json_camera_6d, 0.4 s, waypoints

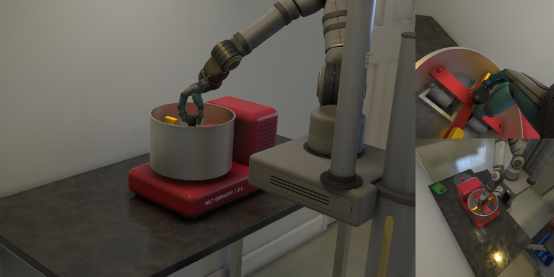R -45 -55 1672, -3 95 32, -74 -24 63, 36, tips 13 13 104, 20 60 105, 5 63 105. Base. Camera 731, 4 -94 -33
{"arm": {"position": [-0.045, -0.055, 1.672], "rotation": [-0.674, 0.214, -0.707, -0.738, -0.236, 0.632], "gripper": 0.036, "thumb": [0.013, 0.013, 0.104], "index": [0.020, 0.060, 0.105], "middle": [0.005, 0.063, 0.105]}, "base": [0.000, 0.000, 0.000]}

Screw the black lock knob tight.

{"arm": {"position": [-0.044, -0.056, 1.673], "rotation": [-0.983, -0.089, 0.158, 0.178, -0.314, 0.932], "gripper": 0.018, "thumb": [0.013, 0.031, 0.101], "index": [0.019, 0.052, 0.103], "middle": [0.005, 0.053, 0.103]}, "base": [0.000, 0.001, 0.000]}
